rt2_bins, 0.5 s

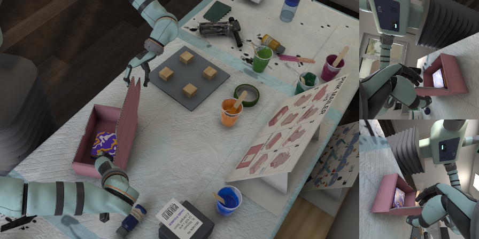R 526 -204 175, 13 52 -84, -81 54 21, 36, tips 13 15 105, 18 63 105, 3 63 105. L 525 95 176, 13 -53 -84, 81 54 -21, 36, tips 13 -15 104, 17 -63 105, 4 -63 105. Base. Camera 740 -642 1089, -6 57 -82, 98 17 5

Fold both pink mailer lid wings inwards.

0 128 128 128 128 128 128 198 128 135 128 128 122 128 128 122 128 128 128 128 128 128 128 192 128 124 128 128 134 128 128 135 128 128 128 128
